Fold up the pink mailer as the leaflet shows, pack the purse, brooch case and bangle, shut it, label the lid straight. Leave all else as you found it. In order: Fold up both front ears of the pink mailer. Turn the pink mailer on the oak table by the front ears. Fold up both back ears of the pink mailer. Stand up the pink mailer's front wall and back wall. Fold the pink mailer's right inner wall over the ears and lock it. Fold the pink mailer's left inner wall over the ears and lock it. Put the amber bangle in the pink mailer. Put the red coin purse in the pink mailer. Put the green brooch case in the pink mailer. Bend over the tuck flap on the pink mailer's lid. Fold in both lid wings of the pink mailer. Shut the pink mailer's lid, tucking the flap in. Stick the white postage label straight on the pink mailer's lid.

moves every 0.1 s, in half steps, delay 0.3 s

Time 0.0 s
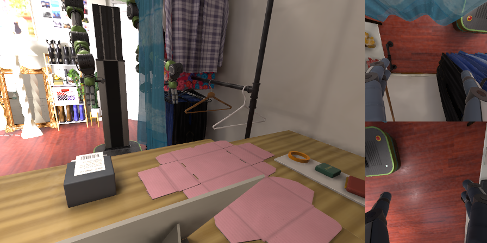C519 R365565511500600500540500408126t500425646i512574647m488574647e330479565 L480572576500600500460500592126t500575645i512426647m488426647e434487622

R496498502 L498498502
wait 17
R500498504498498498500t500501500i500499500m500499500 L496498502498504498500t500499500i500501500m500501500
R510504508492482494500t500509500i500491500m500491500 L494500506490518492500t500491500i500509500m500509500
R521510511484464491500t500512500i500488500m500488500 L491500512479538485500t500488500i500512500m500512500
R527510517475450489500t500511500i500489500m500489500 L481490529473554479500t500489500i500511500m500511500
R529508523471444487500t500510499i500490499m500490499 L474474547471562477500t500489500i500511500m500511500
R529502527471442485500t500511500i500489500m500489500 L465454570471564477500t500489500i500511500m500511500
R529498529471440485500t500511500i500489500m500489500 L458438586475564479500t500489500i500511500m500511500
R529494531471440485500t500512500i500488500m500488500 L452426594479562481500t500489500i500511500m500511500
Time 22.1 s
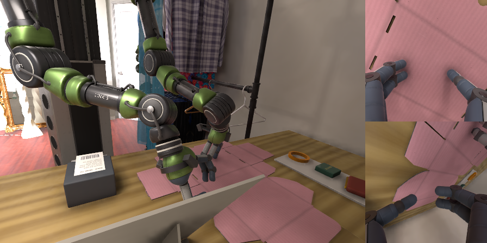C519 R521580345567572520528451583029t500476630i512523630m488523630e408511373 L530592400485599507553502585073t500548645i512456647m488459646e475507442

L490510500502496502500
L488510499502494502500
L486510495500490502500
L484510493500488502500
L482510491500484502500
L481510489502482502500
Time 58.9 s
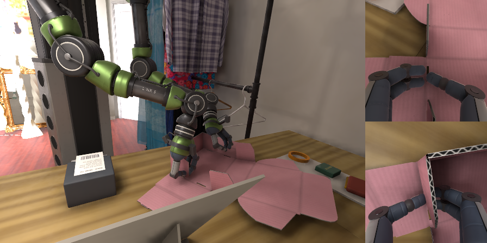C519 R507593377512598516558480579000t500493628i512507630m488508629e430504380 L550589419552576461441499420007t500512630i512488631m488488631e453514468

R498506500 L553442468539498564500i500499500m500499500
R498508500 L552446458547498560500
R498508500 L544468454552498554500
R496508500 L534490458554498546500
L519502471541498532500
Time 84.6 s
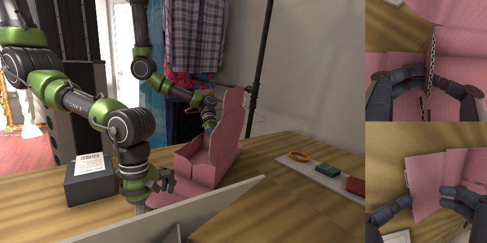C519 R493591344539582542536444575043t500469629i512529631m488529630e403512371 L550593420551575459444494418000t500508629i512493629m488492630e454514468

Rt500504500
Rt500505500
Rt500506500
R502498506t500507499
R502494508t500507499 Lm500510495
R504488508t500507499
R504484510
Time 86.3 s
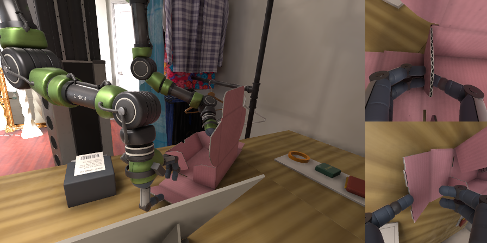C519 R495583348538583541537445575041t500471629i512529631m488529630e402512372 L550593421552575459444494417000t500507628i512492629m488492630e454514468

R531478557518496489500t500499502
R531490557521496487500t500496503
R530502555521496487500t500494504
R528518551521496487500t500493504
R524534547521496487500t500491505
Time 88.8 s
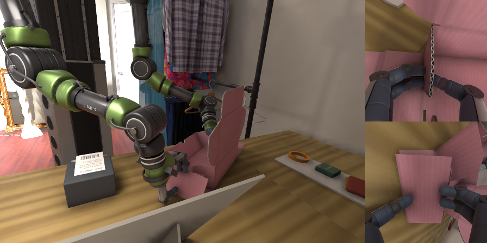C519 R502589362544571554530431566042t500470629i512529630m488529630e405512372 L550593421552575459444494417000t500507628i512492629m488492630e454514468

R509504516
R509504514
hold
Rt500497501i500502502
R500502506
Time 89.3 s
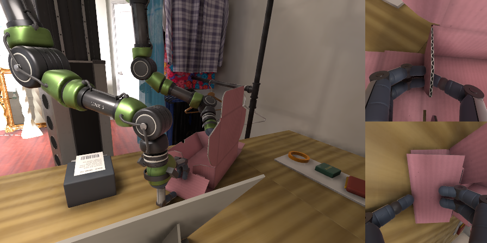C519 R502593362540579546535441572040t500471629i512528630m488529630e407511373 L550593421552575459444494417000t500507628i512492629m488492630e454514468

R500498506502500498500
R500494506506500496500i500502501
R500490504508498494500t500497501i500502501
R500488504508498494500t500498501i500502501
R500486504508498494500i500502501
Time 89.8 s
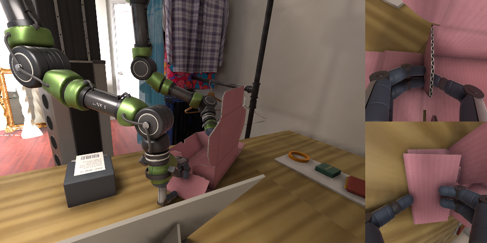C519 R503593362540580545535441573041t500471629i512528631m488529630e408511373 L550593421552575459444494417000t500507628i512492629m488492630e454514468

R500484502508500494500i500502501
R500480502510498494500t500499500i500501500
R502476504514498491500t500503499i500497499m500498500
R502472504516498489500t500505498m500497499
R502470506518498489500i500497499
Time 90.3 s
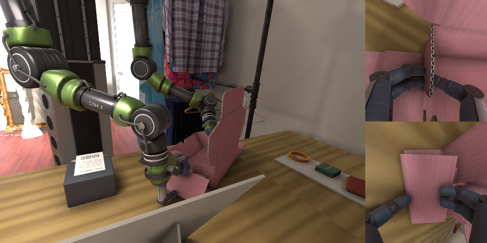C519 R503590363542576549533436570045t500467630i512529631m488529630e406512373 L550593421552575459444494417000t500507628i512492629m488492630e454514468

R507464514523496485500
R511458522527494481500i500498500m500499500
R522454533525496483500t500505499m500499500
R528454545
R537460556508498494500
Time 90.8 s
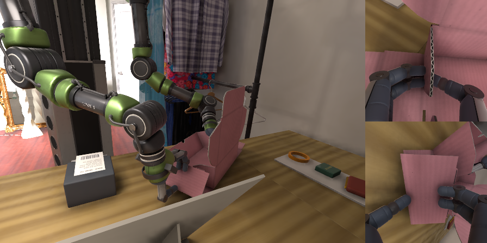C519 R503585363546568557528428563043t500467629i512526630m488526630e404512372 L550593420552575459444494417000t500507628i512492629m488492630e454514468

R539468560500500498500t500501501
R530482551t500498503i500502500m500502500
R520494535500500500500t500495505m500502501
Rt500491507i500504501m500503501
Rt500488508
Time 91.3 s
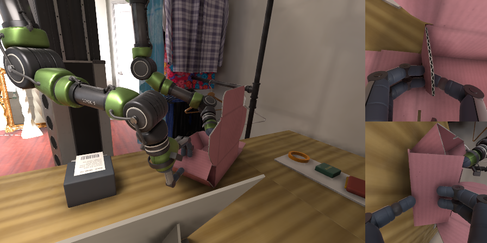C519 R507576370549560564522421557032t500476624i512525630m488526630e404512373 L550593421553574459444493417000t500508629i512490629m488492630e455514468

Rt500485508
Rt500483509i500501500
R502510510500500500500t500481509
R513514527492502506500t500479510
R524516543484502511500t500477510
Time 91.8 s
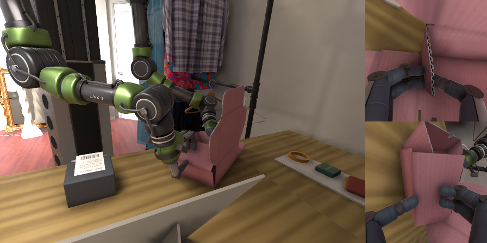C519 R510574374549560563522422558032t500479624i512529631m488528631e405512373 L550593421553574459444493417000t500508629i512490629m488492630e455514468

R524518543484502509500t500475510
Rt500473510
R509524520t500471510
R500526508500500502500t500470510
R487528485496500506500t500468509
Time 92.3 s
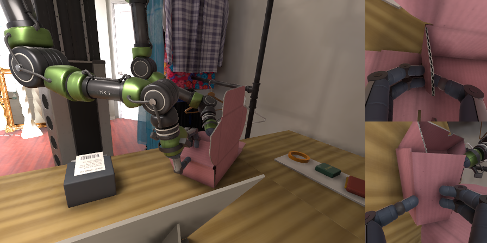C519 R512573377547566558526427563032t500480625i512529631m488529631e407511374 L550593421553574459444493417000t500508629i512490630m488492630e455514468

R472528463490502510500t500467509
R461524444485502513500t500466509 Li500514493m500511493
R459520438483504513500t500467508
R461506440481504513500
R465484438480504511500t500488501
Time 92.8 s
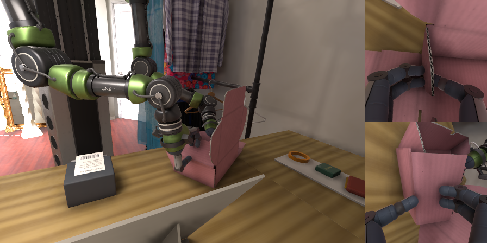C519 R511573376545571554529431566034t500478625i512529631m488529631e408511374 L550593421553574459444493417000t500508629i512490630m488492630e455514468

R459464436479504513500t500505498
R457452442480506511500t500506502i500508507m500508507
R460428466488526505500t500508502 L496506498504500506500
R466404496496548496500m500507505 L496506498511500514500
R477394525506568490500 L496506498513500519500
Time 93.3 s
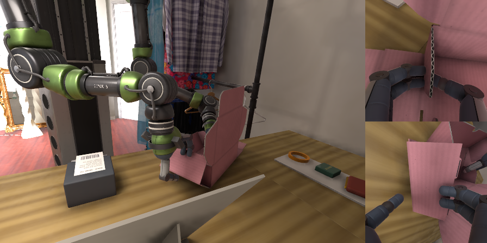C519 R504574363539582542537444574058t500453635i512529630m488529631e405512374 L550593421552575459444493417000t500507628i512492629m488492630e454514468

R488398549513576487500t500502500 L496506500515500521500
R499418566520578489500 L496506500515500521500i500511495m500512492
R508440580524578491500 L496506500517500521500
R512470594526576495500 L496506500517500523500
R513498606530576497500 L498506500517500523500
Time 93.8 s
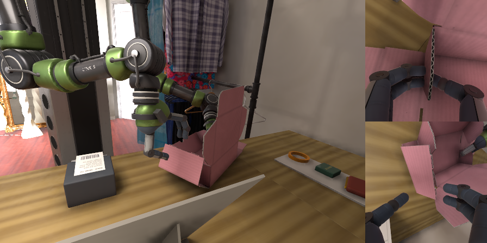C519 R498557362551582526557445561059t500461636i512537637m488537637e396513377 L550593421547580463445494417000t500507628i512492629m488492630e456514468

R509528616532574501500
R505550622534572504500
R503568622532568509500 L496506500504500506500
R503576622533564511500
R509580622533560515500
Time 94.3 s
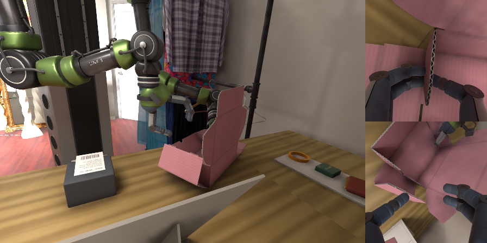C519 R501551379564576509575436515058t500462636i512537637m488537637e394514378 L549594421536589472446495416000t500507628i512492629m488492630e460513467

R515578621533558519500
R529570621533556523500
R537560616531552523500 Lm500513491
R532540587523538517500
R520520551
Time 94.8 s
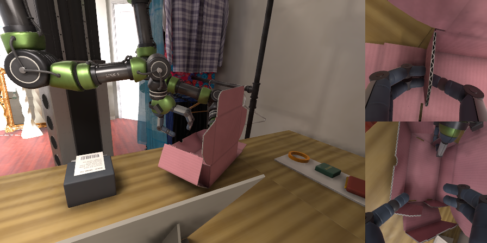C519 R502565403559580498576443468058t500462636i512537637m488537637e398513381 L549594421534590474446496416000t500507628i512492629m488492630e461513467

hold
hold
hold
hold
hold
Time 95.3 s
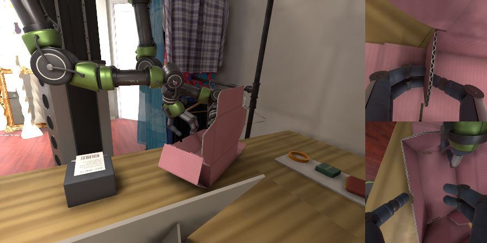C519 R507573419550587496571457444058t500462636i512537637m488537637e409511385 L549594421534590474446496416000t500507628i512492629m488492630e461513467

Lt500488493i500510496m500513490
R500512502500502500500
R502532506500504500500
R502552510500508500500
R505562512500510500500
R508552506500510500500
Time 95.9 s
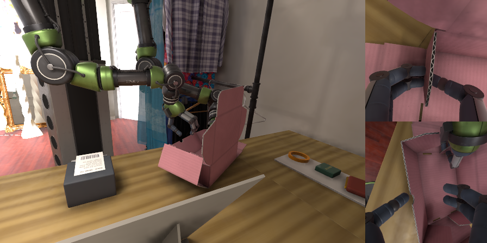C519 R507573419550587497570458443058t500462636i512537637m488537637e410511385 L549594421534590474446496416000t500507628i512492629m488492630e461513467

R516528497
R522502489 Lm500514489
R521486483
R523478481
R523474481
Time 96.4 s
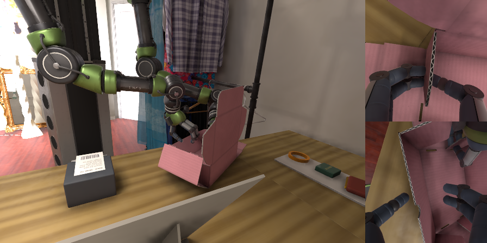C519 R509583420549587494567458439058t500462636i512537637m488537637e413510387 L549594421534590474446496416000t500507628i512492629m488492630e461513467

R527474481
R527478479
R529482477 L496506500496504498500
R531484477 L496506498489510488500
R525488481 L496506498487514485500
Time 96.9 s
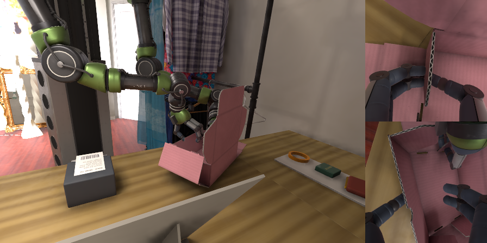C519 R514580417549587494567458439059t500461636i512537637m488537637e416509387 L549594421534590474446496416000t500507628i512492629m488492630e461513467

R515494487t500502499
R508496494
Rt500503499
Rt500504500 L494504498500502500500
R500498498
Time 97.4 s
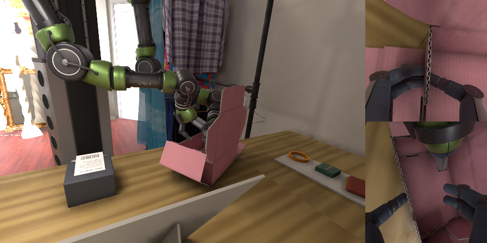C519 R519577413549587494567458439060t500460636i512537637m488537637e420507386 L550594421539586467442495419000t500507628i512492630m488492630e460513467

Rt500504500
hold
hold
R502498498 L494506500496502492500
R504498498 L494506500489502484500
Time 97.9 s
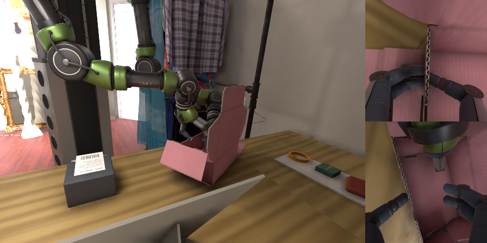C519 R520577413549587494567458439059t500461636i512537637m488537637e421507386 L550594421539586466441496419000t500507628i512491630m488492630e459513467

Rt500503500 L494506500485502479500t500489494i500512494
R502496500 L494508500483500477500
R496482502
R490466506t500503500
R484452509 L494508498
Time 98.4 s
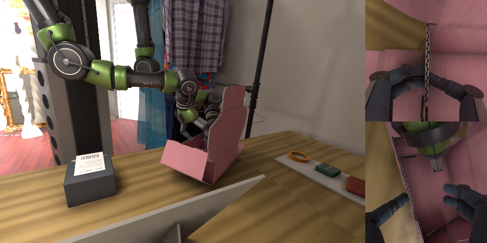C519 R520577412549587494567458439058t500462636i512537637m488537637e421507386 L550594421545581463440496420000t500507628i512491631m488492629e457514468

R480446503502504500500
R473436473512520501500t500499500
R461430438524540505500t500498500 L494508498496502496500
R450430408534556506500
R437434393540564506500 Li500511492
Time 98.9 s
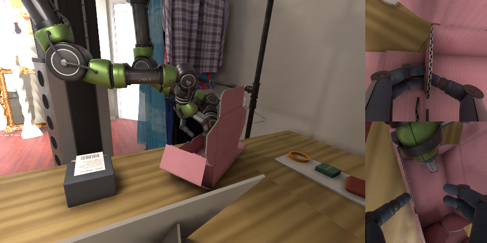C519 R519571413549587494567458439056t500464636i512537637m488537637e419508386 L550593421549577460440497420000t500507628i512492631m488492629e456514468

R431444385544566506500t500499500
R429452381546568506500
R432464379546568508500
R438476379546568508500
R450492378548566508500
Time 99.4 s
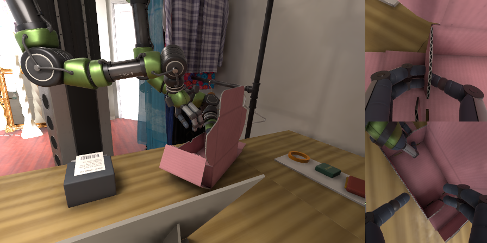C519 R510558397544590497542476413057t500463636i512537637m488537637e406512380 L550593421549577460440497420000t500507628i512492631m488492629e456514468

R462508378548566506500
R472530377550566506500
R479550381550564508500 Li500512491m500513491
R477574389548560508500
R474586403544554508500
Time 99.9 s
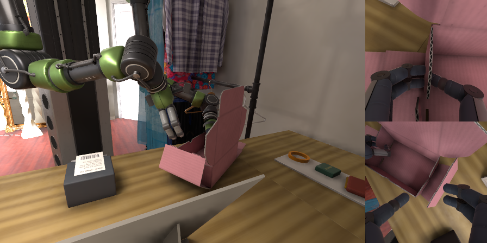C519 R499554374540591508499509400058t500462636i512537637m488537637e394514377 L550593420549577460440497420000t500507628i512492631m488492629e456514468

R477570433530538505500
R484540463516522503500
hold
R498504496
hold
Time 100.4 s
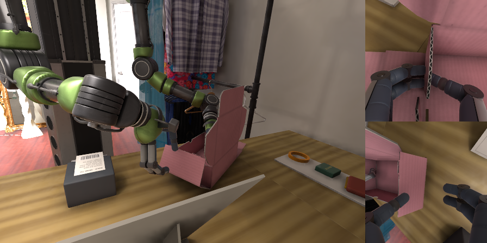C519 R495567353541589521462538416058t500462636i512537637m488537637e394513374 L550593420549577460440497420000t500507628i512492631m488492629e456514468

hold
hold
Lt500489494i500512490m500512492
hold
R500498502
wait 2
R492500498500502500500
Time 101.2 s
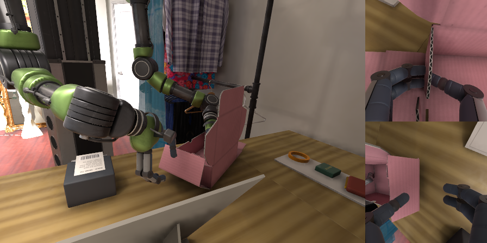C519 R494569351541589522458539418058t500462636i512537637m488537637e394513374 L550593420549577460440497420000t500507629i512492631m488492629e456514468

R486502497502502498500
R490522502512500491500
R501542514521496485500
R513556527529492481500
R524552539531490479500
R530534551529492479500
R537514558525494481500
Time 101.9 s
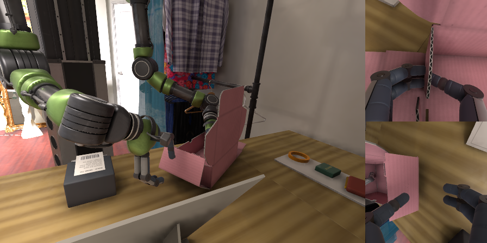C519 R493571352544586526460545420058t500462636i512537637m488537637e394513374 L550593420549577460440497420000t500507629i512492631m488492629e456514468

R539500562521494485500 Li500513489m500512493
R541492564516496489500
R543492566508498496500
R545492568498500500500m500499500
R547496568486504509500t500501499i500499499m500499499
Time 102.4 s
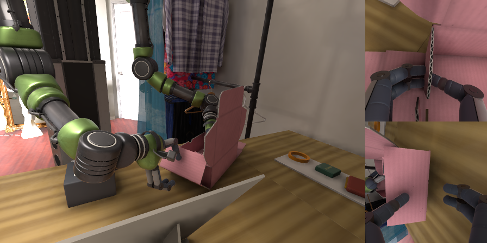C519 R499577361552573544471564429058t500462636i512537637m488537637e400512370 L550593420549577460440497420000t500507629i512493630m488492629e456514468

R545500564479506515500t500501498
R538508552473508519500t500503500i500498500m500498500
R530512539469510521500t500506500i500495500m500496500
R521518527467510522500t500509498i500492499m500493499
R515520519467510522500t500509498i500492499m500493499
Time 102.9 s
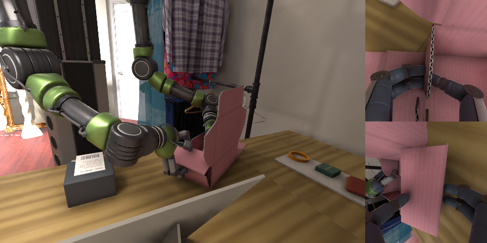C519 R508577374551575542469562427056t500463635i512537637m488536636e402512372 L550593420549577460440497420000t500507629i512493630m488492629e456514468

R511524512467510522500t500504498i500496499m500496499
R508526506467510522500t500500499i500499499m500499499
R506524502467510522500t500498500
R506522500469510521500t500498500m500500499
R508514498477508515500i500500499
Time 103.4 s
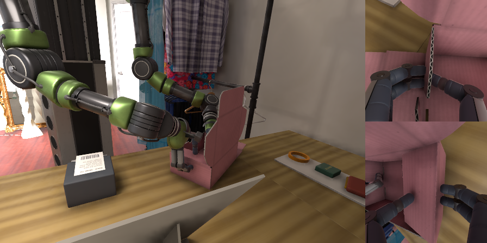C519 R512581379541589521457539419042t500472634i512531636m488530636e402513375 L550593420550577460440497420000t500507629i512493630m488492629e456514468

R510508494t500498499i500501499m500501499 Lm500511494
R510508490490502498500
R509510488488502493500
R509514488485500487500t500501499i500500499m500500499
R510516490485500485500
